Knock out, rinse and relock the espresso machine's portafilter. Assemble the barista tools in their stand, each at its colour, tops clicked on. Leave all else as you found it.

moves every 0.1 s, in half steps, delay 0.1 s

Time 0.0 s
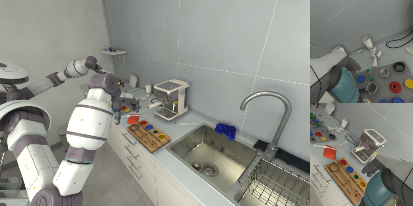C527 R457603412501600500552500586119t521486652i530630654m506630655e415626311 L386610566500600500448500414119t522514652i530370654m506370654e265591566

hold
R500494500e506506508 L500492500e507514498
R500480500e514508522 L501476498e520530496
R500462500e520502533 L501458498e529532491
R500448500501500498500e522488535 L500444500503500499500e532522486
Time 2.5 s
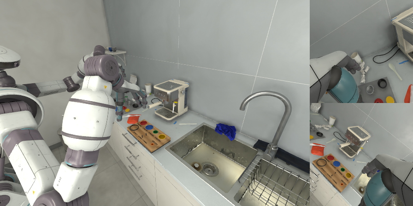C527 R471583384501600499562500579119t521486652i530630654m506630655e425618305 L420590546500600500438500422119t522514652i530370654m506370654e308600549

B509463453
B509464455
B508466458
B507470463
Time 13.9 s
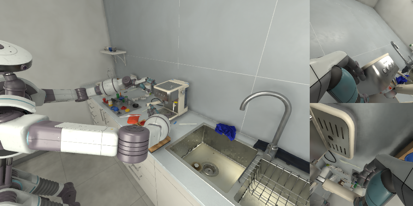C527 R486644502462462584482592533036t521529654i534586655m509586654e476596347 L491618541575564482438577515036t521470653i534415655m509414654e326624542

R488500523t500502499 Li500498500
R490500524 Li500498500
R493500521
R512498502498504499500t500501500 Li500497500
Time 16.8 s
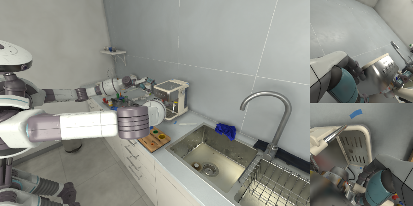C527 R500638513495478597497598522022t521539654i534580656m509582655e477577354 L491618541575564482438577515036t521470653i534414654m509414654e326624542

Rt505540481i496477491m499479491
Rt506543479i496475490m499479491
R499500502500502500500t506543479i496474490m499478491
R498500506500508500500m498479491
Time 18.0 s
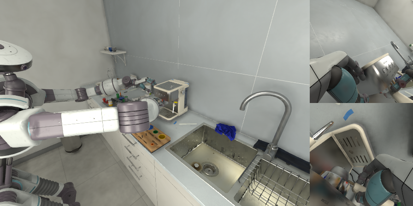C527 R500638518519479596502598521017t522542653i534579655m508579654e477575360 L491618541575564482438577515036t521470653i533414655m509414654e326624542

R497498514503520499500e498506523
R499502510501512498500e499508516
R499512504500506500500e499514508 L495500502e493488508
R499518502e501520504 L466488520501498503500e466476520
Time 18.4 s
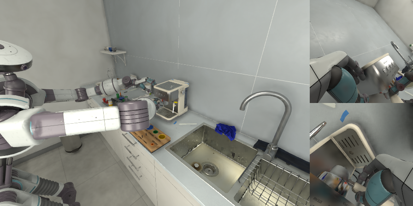C527 R500639520530479593504598520017t522542652i534579655m508579654e477576364 L491618541575564482438577515036t521470653i533413655m509414654e326624542

R500524500e499524502 L433474540502498507500i501500500
R498530499e500530500 L411466556502498511500i500502499
R495528496t504541480i496472488e499528496 L406464556503500516500
R486522474501492498500 L409470555502500518500
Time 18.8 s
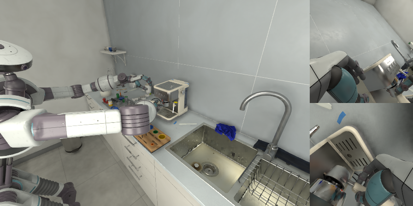C527 R500644520530479593504598521017t522542652i534579655m508579654e477581364 L478613549571568484433573515036t521470653i534413655m509414654e315617548

R482504449501484498500 L413466554502500518500
R479500431500482500500 L414470553504498520500
R476496428500480500500 L414466553504498520500e436444518
R472494429500480500500 L411468554504498520500e440446515
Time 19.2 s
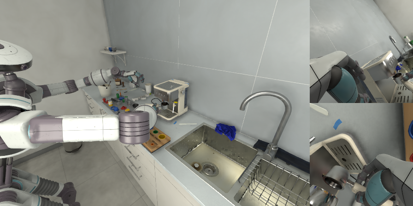C527 R496646511521479595502598521017t522542652i536579655m509580655e477583355 L459608561562577487424563516036t521470653i534414654m509414654e300607553

R470492428500482500500 L411470556504500520500e444452510
R465480424501484498500 L413468556504500520500e449458506
R460468420501486498500 L414468557504498520500e454458505
R459448430501490498500i494473489m499477489 L413470554504498520500e454460503
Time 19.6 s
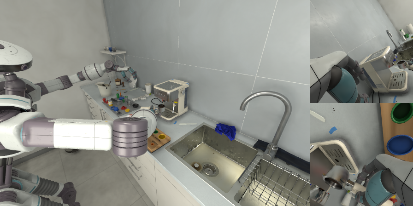C527 R488643496510479597499598521017t522542652i536579655m509580655e476580339 L441602572551585489416552517036t521470653i534414654m509414654e288597555

R461428448 L414470553504498518500e459460503
R464406475501496498500 L413466554504498518500
R467396493 L412472558504498520500
R468388501 L412472558502498520500
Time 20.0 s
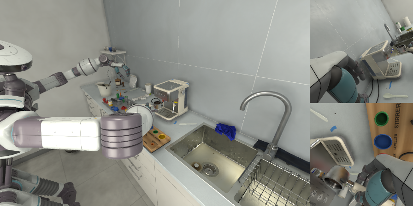C527 R480628487506479598499598521016t522542653i536578655m511580655e474568327 L423596583540591493410541517036t521470653i534414654m509414654e279589556

R469386504 L415470555504498520500
R470386502 L415470555504498520500e481464500
R472394501 L414468553504498520500
R483430500 L413470554504498520500
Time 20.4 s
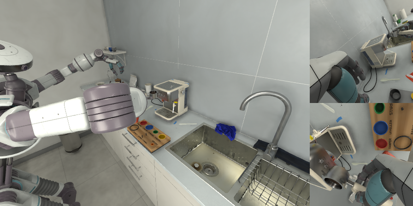C527 R474606487506479598499598521016t522542653i536578655m511580655e470547327 L405590596527596495405528516036t521470653i534414654m509414654e274583555

L418472552504498518500
R501498503 L450484535
L485494514502500507500
hold
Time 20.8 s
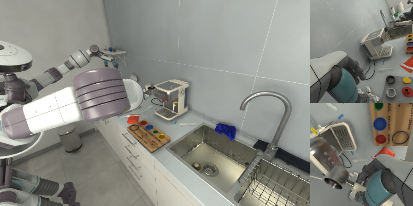C527 R472600487506479598499598521016t522542653i536578655m511580655e467538327 L390586604518598497403519516036t521470653i534414654m509414654e271579555

hold
hold
Rt505540480
R496498501 L498500499
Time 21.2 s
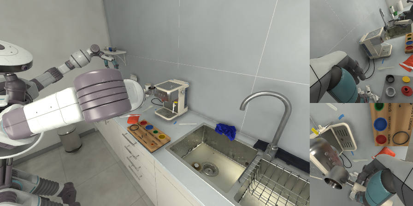C527 R472600487506479598499598521016t522542653i536578655m511580655e467538327 L391586604517599497403517516036t521470653i534414654m509414654e272579555

R497498501
hold
hold
hold
R498498499499500497500 L498498499
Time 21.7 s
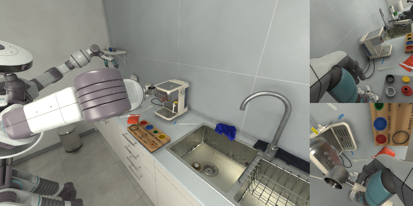C527 R472600487506479598499598521017t523542652i536578655m511579654e467538327 L391586604517599497403517516036t521470653i534414654m509414654e272579555

hold
B500503500
B500506500
B500509500
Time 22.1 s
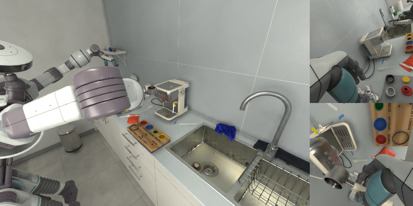C527 R472600487505479598499598521017t523542652i536578655m511579654e467537328 L390585604517599497403517516036t521470653i534414654m509414654e271579555

Rt505540481i494472488 B500512500
B500515500
B499518500
B499521499
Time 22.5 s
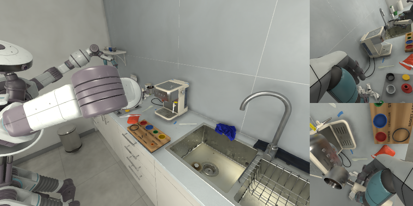C527 R469600491505479598499598521016t523542652i537578655m511579654e464537331 L388586608517599497403517516036t521470653i534414654m509414654e268579559

B500524499
B500526499
L499502502 B500528500
B499530500
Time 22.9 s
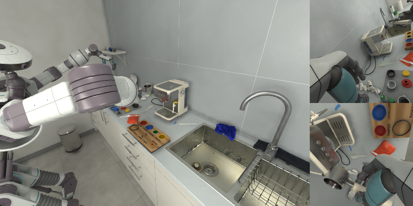C527 R463600498506479598499598521016t523542652i537578655m511579654e458537338 L382585615517599497403517516036t521470653i534414654m509414654e263578566

B499533500
B499535500
B500536500
B500538499
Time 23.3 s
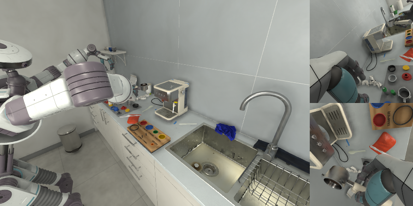C527 R455600508506479598499598521016t523542652i537578655m511579654e449537348 L374585625517599497403517516036t521470653i534414654m509414654e254579576

B499539499
B499540499
B499541500
B499542500
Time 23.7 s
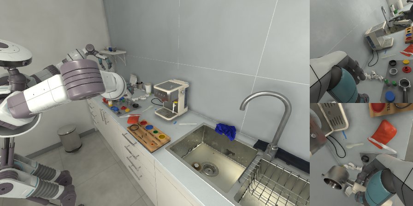C527 R445600520506479598499598521016t523542652i537578655m511579654e439537360 L364586637517599497403517516036t521470653i534414654m509414654e245579588

B499542500
B500542499
Rt506540481i492472488 B500542499
B499542499
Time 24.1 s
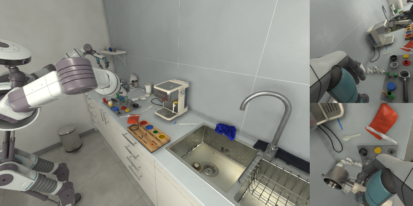C527 R434600533506479598499598521016t523542652i537578655m511579654e428537373 L353586650517599497403517516036t521470653i534414654m509414654e234579602

B499542500
B499541500
B499540500
B499538499
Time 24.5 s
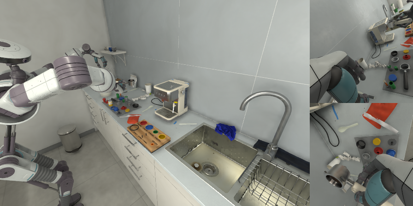C527 R423600546506479598499598521016t524542653i534579655m511578654e417537386 L343586663517599497403517516036t521470653i534414654m509414654e223579615

B500537499
B500535499
B500533500
B499531500
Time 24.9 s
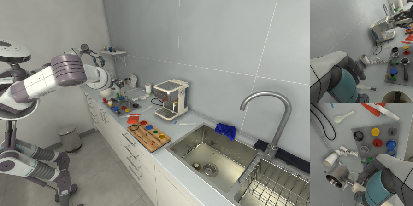C527 R414600558506479598499598521016t524542653i534579655m510578654e407537398 L333586675517599497403517517036t521470653i534414654m509414654e214579627

B499529500
Rt503540482 B499527499
B500525500
B500522500
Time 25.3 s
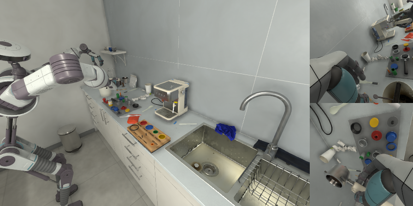C527 R406600567506479598499598521016t524542653i534579655m510578654e399537407 L326586684517599497403517517036t521470653i534414654m509414654e206579636

B500519500
B500516499
B500513500
B500510500
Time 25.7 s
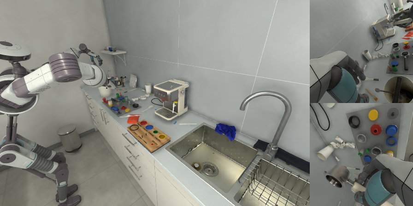C527 R401600573506479598499598521017t524541653i534579655m510578654e394537413 L321586691517599497403517517036t521470653i534414654m509414654e201579643

B499507500
hold
hold
hold
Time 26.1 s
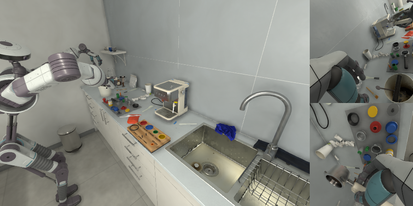C527 R399600576507479598499598521017t524541653i534579655m510578654e392537416 L319586693517599497403517517036t521470653i534414654m509414654e199579645

hold
Rt502540481
hold
hold
